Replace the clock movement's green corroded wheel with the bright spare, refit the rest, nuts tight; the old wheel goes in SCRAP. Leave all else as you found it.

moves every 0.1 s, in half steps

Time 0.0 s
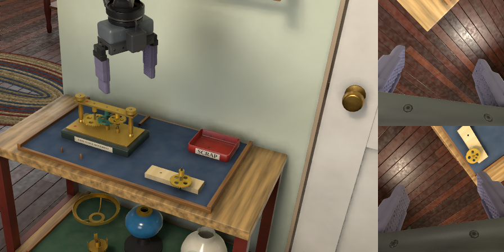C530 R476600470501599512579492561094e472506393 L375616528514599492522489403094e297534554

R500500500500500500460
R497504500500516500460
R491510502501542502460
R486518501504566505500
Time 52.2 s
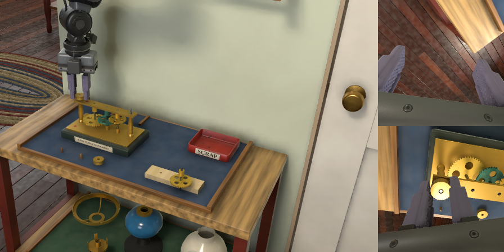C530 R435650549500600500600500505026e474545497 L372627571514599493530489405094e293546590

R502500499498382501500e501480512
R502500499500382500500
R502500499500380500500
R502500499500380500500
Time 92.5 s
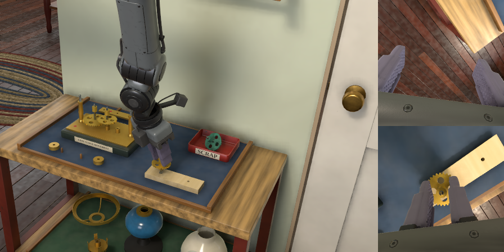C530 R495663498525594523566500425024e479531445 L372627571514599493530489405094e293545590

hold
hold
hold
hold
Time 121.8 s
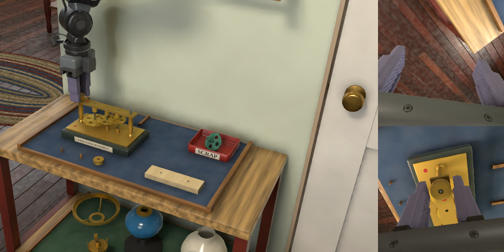C530 R435650549500600500542500591034e474540501 L372627571514599493530489405094e293546590

hold
R500500500500500500500
R500500500
hold
R500500500500500500466
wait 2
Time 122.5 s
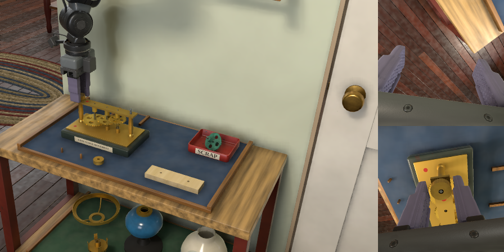C530 R435650549500600500538500592034e474540501 L372627571514599493530489405094e293546590

hold
hold
hold
R500500500500508500500
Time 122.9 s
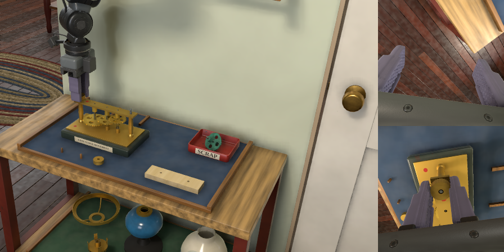C530 R435650549500600500538500592026e474540501 L372627571514599493530489405094e293546590

R500500500500550500500
R500500500500594500500
R500500500500614500500
R500500500500618500500
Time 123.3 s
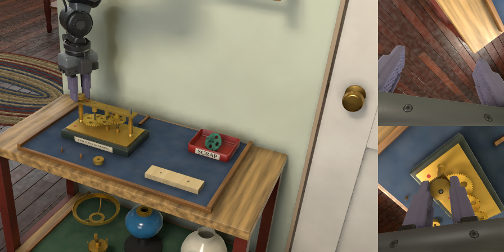C530 R435650549500600500583500556026e474543499 L372627571514599493530489405094e293546590

R500500500500620500500e500512493
R500500500500620500500
R500500500500620500500
R500500500500618500500
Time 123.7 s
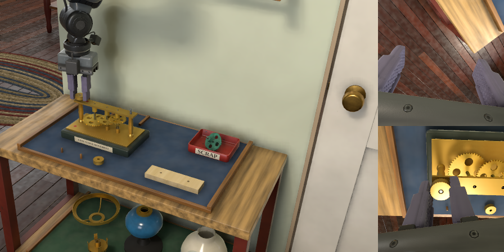C530 R435650549500600500598500480026e474546497 L372627571514599493530489405094e293546590

R500500500500618500500
R500500500500618500500
R500500500500618500500e498510494
R500500500500620500500
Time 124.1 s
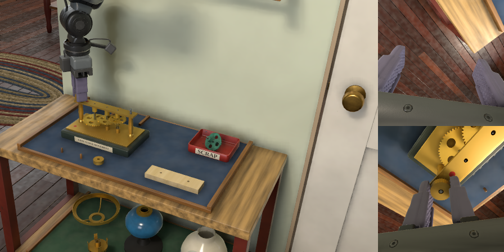C530 R435650549500600500546500411026e473549495 L372627571514599493530489405094e293545590

R500500500500620500500
R500500500500618500500
R500500500500618500500
R500500500500620500500e499508496
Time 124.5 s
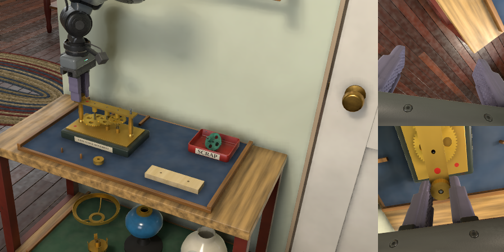C530 R435650549500600500459500409026e473553493 L372627571514599493530489405094e293545590

R500500500500618500500
R500500500500618500500
R500500500500620500500
R500500500500620500500
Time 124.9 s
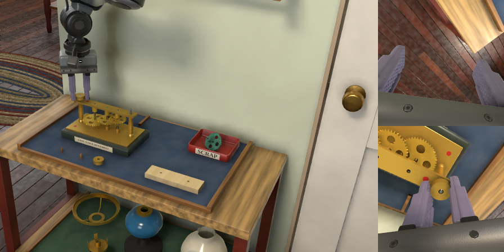C530 R435650549500600500401500486026e472555491 L372627571514599493530489405094e293546590

R500500500500618500500
R500500500500610500500e498506497
R500500500500570500500
hold
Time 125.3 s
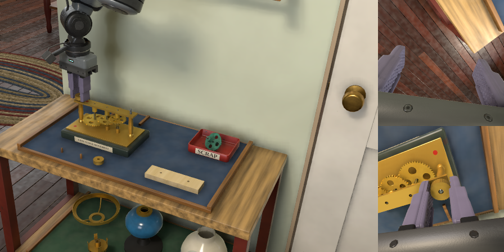C530 R435650549500600500418500557026e471557491 L372627571514599493530489405094e293545590

R500500500500504500500
hold
hold
R500500500500500500510
R500500500500500500508
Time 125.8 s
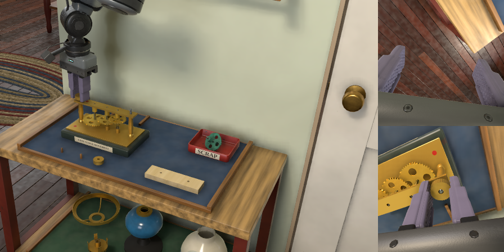C530 R435650549500600500419500559026e471557490 L372627571514599493530489405094e293546590

hold
hold
R500500500500492500500
R500500500500450500500
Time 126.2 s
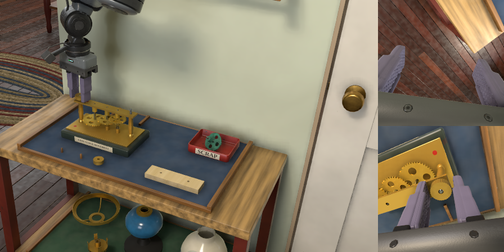C530 R435650549500600500415500552034e471557491 L372627571514599493530489405094e293546590

R500500500500404500500
R500500500500386500500
R500498500500382500500
R500500500500382500500
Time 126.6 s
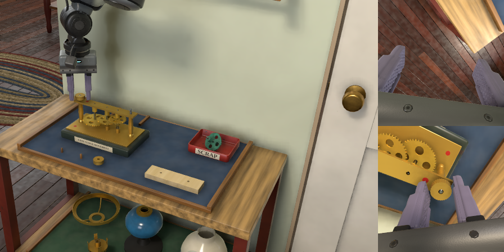C530 R435650549500600500405500470034e472555491 L372627571514599493530489405094e293546590

R500500500500380500500e504482512
R500500500500380500500
R500498500500382500500
R500500500500382500500
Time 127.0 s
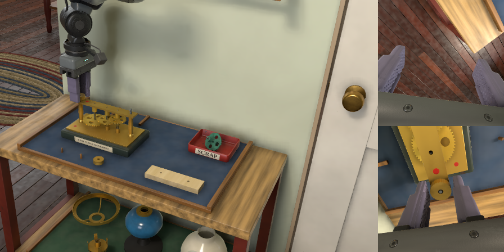C530 R435650549500600500454500411034e473552493 L372627571514599493530489405094e293546590

R500500500500382500500
R500500500500382500500e503482510
R500500500500382500500
R500500500500380500500
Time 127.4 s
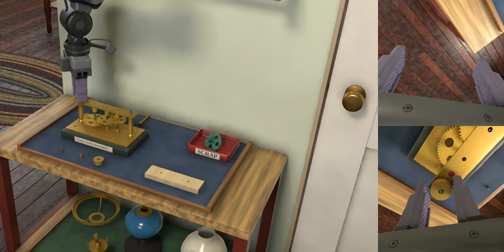C530 R435650549500600500551500414034e473549495 L372627571514599493530489405094e293546590

R500500500500380500500
R500500500500382500500
R498500501500382500500e501482512
R500500500500382500500
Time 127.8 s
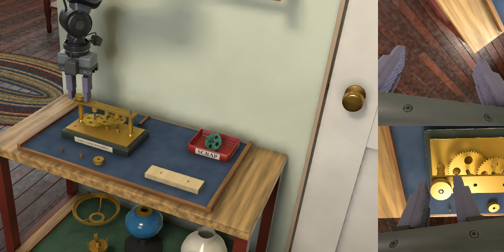C530 R435650549500600500599500486034e474546497 L372627571514599493530489405094e293546590

R500498500501382502500
R500500500500382500500
R502500499500380500500
R500500500500380500500e499478516
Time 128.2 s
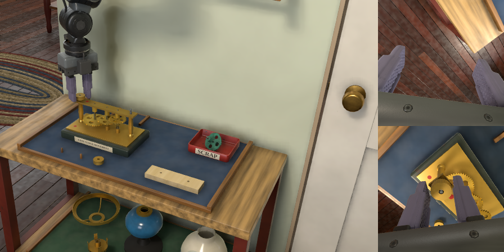C530 R435650549500600500573500569034e474543499 L372627571514599493530489405094e293546590

R500500500500390500500
R501500502500432500500
R500500500500476500500
hold
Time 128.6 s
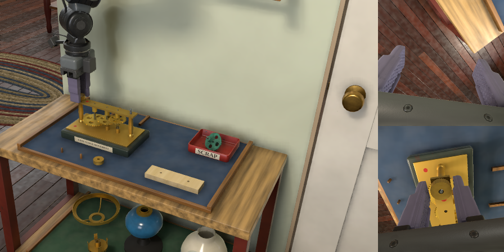C530 R435650549500600500538500592034e474540501 L372627571514599493530489405094e293546590

hold
R500500500500500500466
hold
hold
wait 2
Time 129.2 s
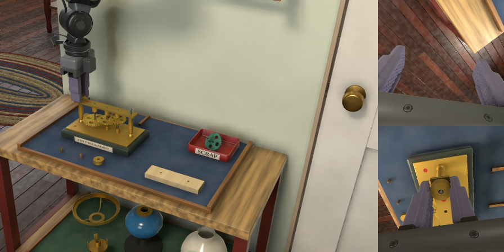C530 R435650549500600500538500592026e474540501 L372627571514599493530489405094e293546590

hold
R500500500500510500500
R500500500500550500500
R500500500500594500500
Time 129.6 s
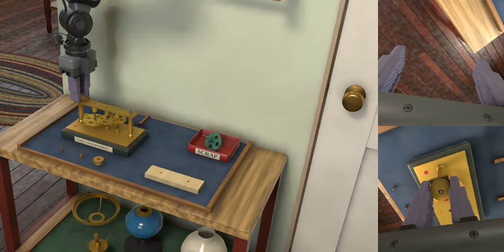C530 R435650549500600500561500579025e474541501 L372627571514599493530489405094e293546590

R500500500500614500500
R500500500500618500500
R500500500500618500500
R500500500500620500500e500510493
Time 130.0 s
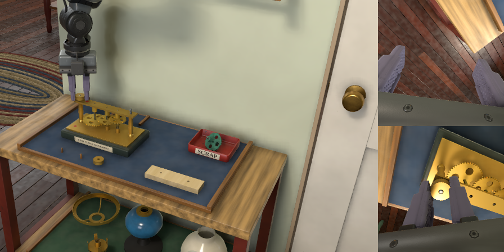C530 R435650549500600500600500503025e474545498 L372627571514599493530489405094e293546590

R500500500500620500500
R500500500500618500500
R500500500500618500500
R500500500500618500500
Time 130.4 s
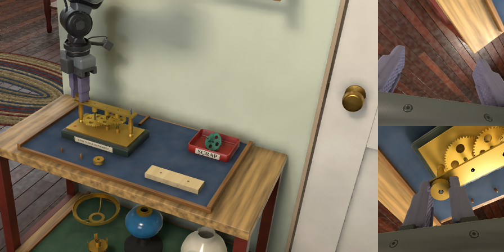C530 R435650549500600500573500431025e473548496 L372627571514599493530489405094e293546590

R500500500500620500500
R500500500500620500500e498512494
R500500500500618500500
R500500500500618500500
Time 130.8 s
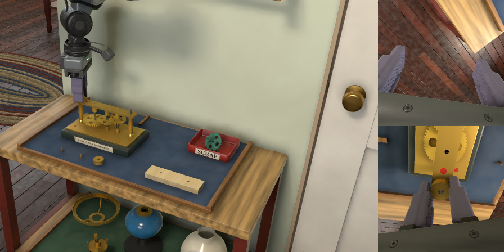C530 R435650549500600500480500402025e473551494 L372627571514599493530489405094e293546590

R500500500500620500500
R500500500500620500500e498510494
R500500500500618500500
R500500500500618500500
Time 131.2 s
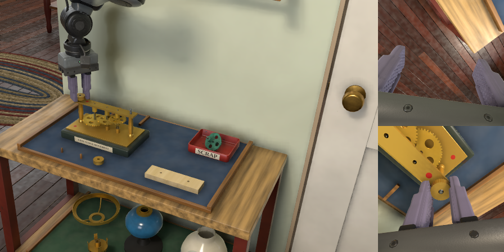C530 R435650549500600500411500454025e472554492 L372627571514599493530489405094e293546590

R500500500500618500500
R500500500500620500500
R500500500500620500500e496510495
R500500500500610500500
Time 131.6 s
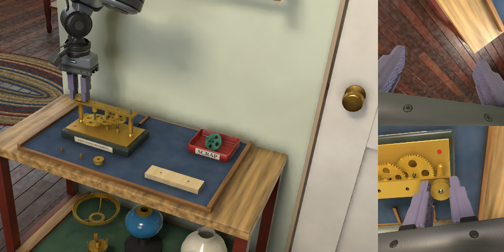C530 R435650549500600500409500541025e472557490 L372627571514599493530489405094e293546590

R500500500500568500500
R500500500500524500500
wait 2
R500500500500500500510
R500500500500500500509
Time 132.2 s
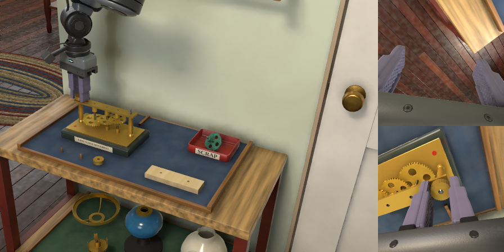C530 R435650549500600500419500558025e471558490 L372627571514599493530489405094e293546590

hold
hold
hold
hold
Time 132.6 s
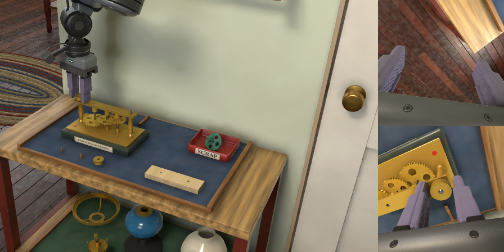C530 R435650549500600500419500558034e471558490 L372627571514599493530489405094e293546590

R500500500500492500500
R500500500500450500500
R500500500500406500500
R500498500500386500500e504484512
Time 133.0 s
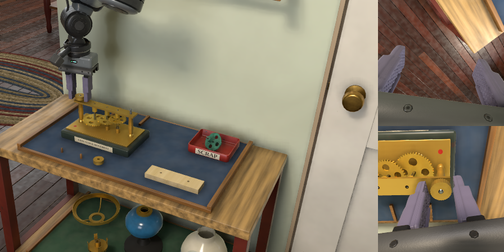C530 R435650549500600500401500514034e472557491 L372627571514599493530489405094e293546590

R500500500500382500500
R500500500500382500500
R500500500500382500500
R500500500500380500500
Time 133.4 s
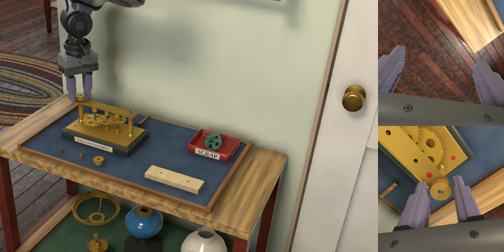C530 R435650549500600500427500432034e472554492 L372627571514599493530489405094e293546590

R500500500500380500500e503482510
R500500500500382500500
R501500502500382500500
R500500500500382500500
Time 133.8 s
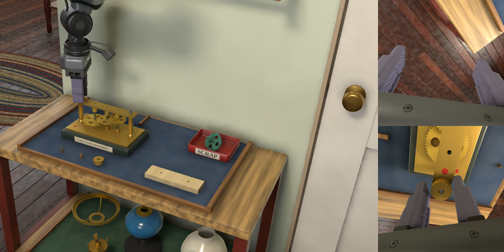C530 R435650549500600500508500400034e473551494 L372627571514599493530489405094e293545590

R499500498500382500500
R500500500500382500500e503482510
R500500500500380500500
R500498500501380502500
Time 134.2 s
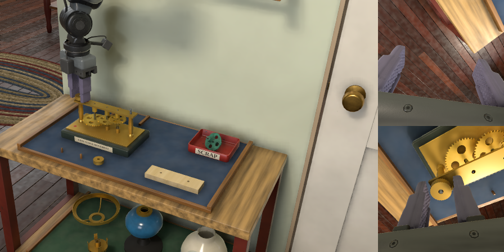C530 R435650549500600500576500436034e473547497 L372627571514599493530489405094e293545590

R500500500501382502500
R502500499500382500500e501482512
R498500501500382500500
R500500500500382500500
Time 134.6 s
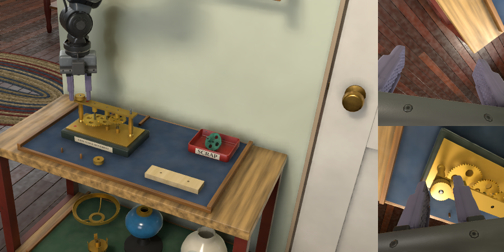C530 R435650549500600500598500519034e474544499 L372627571514599493530489405094e293546590

R500500500500382500500
R500500500500380500500
R500500500500390500500e500480513
R500500500500432500500
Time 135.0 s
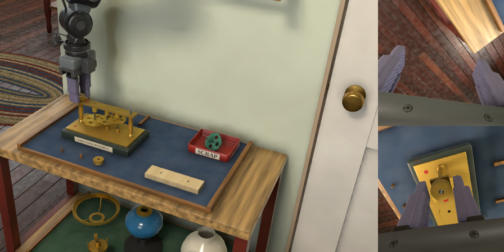C530 R435650549500600500543500590034e474541501 L372627571514599493530489405094e293546590

R500498500500476500500
R500500500
hold
R500500500500500500466
hold
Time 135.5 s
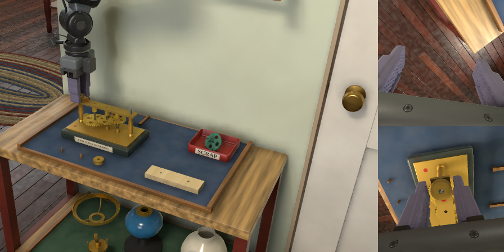C530 R435650549500600500538500592034e474540501 L372627571514599493530489405094e293546590

hold
hold
hold
hold
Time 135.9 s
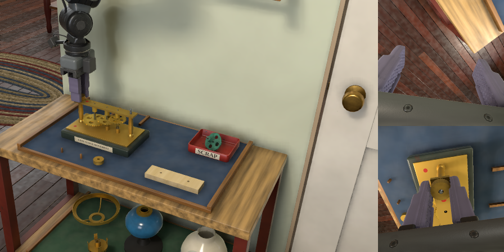C530 R435650549500600500538500592026e474540501 L372627571514599493530489405094e293546590

R500500500500508500500
R500500500500550500500
R500500500500594500500
R500500500500614500500
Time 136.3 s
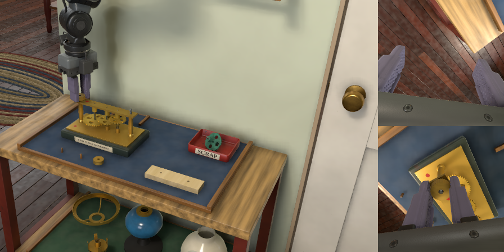C530 R435650549500600500576500565026e474542500 L372627571514599493530489405094e293546590

R500500500500620500500
R500500500500620500500
R500500500500618500500e501510492
R500500500500618500500
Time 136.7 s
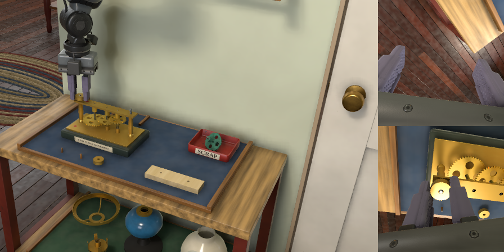C530 R435650549500600500600500491026e474545498 L372627571514599493530489405094e293546590

R500500500500618500500
R500500500500620500500
R500500500500620500500
R500500500500618500500
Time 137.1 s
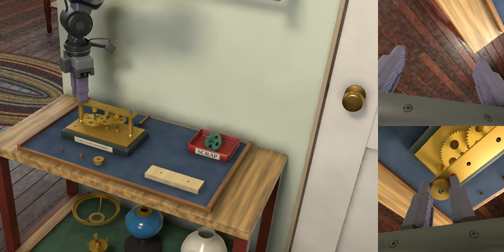C530 R435650549500600500546500411026e473549495 L372627571514599493530489405094e293546590

R500500500500618500500e498510494
R500500500500620500500
R500500500500620500500
R500500500500618500500
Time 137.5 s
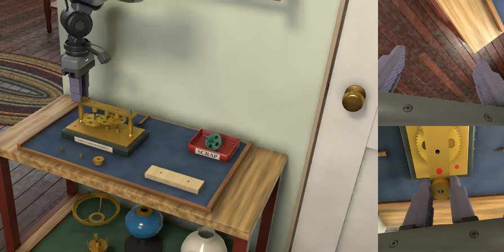C530 R435650549500600500459500409026e473552493 L372627571514599493530489405094e293546590

R500500500500618500500
R500500500500618500500e498508497
R500500500500618500500
R500500500500618500500
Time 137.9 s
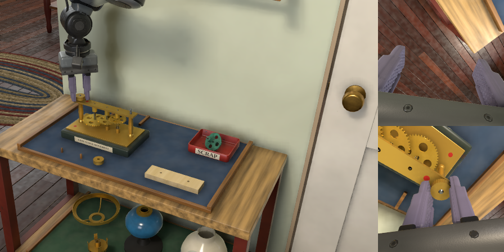C530 R435650549500600500403500475026e472554492 L372627571514599493530489405094e293546590

R500500500500620500500
R500500500500620500500
R500500500500612500500
R501500502500572500500
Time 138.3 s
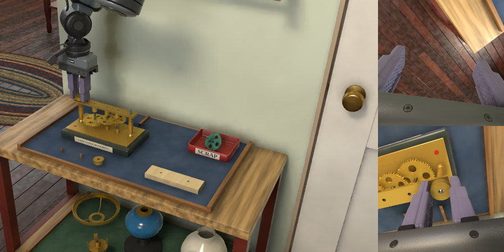C530 R435650549500600500416500554026e471558490 L372627571514599493530489405094e293546590

hold
hold
R500500500500502500500
hold
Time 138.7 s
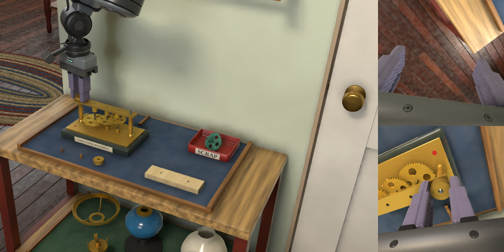C530 R435650549500600500419500558026e471558490 L372627571514599493530489405094e293546590

hold
R500500500500500500514
hold
hold
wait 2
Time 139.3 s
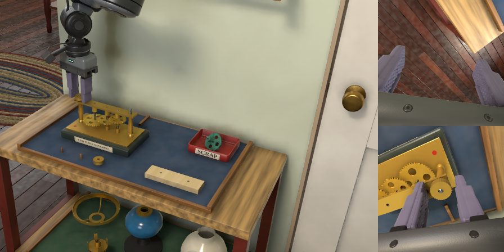C530 R435650549500600500419500558039e471558490 L372627571514599493530489405094e293546590

hold
R499498498
R499484498e507486502
R501468494503496498500e514470499
R503472475511480489500e522466476
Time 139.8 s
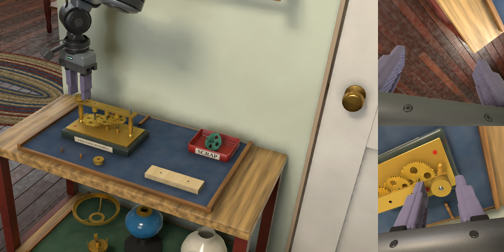C530 R435647549501600501418500557040e472555490 L372627571514599493530489405094e293546590

R502488450520462480500e524474446
R502502433522446473500e521488423
R502508428524438469500
R504508436520444470500
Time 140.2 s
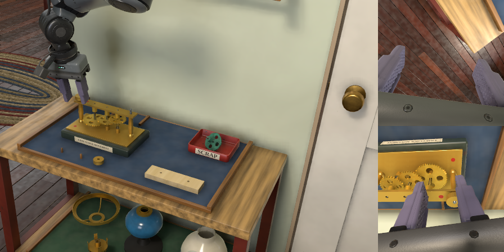C530 R435646538514598517405508530040e477551475 L372627571514599493530489405094e293546590

R505506451510456474500
R506508465504462479500
R504510469503464480500
R504508466503466480500
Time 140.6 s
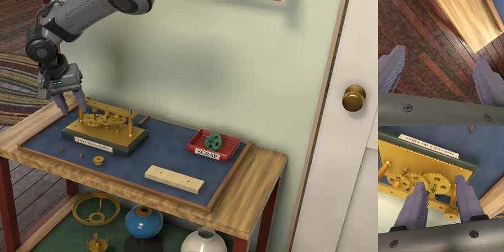C530 R436648528524592530403525498040e478547463 L372627571514599493530489405094e293545590

R508510464501462479500
R512512463495452476500
R515516461489444473500
R518520461486438473500
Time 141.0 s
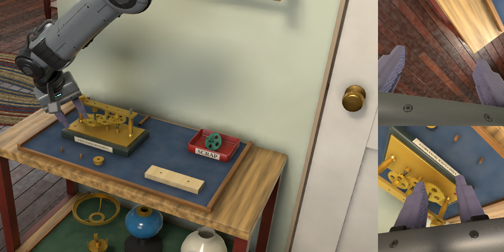C530 R438651518528589537417542462040e478545455 L372627571514599493530489405094e293545590

R525526458476426473500
R530530464465416477500
R532532476461418485500
R533532484458424495500
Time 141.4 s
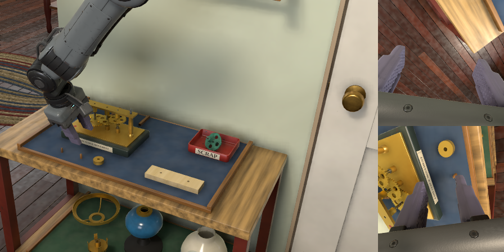C530 R444656510524591533455540420040e479540453 L372627571514599493530489405094e293546590

R534534492454426505500e509490531
R538534496453426514500e506502551
R532528503459440516500
R522524503471460515500
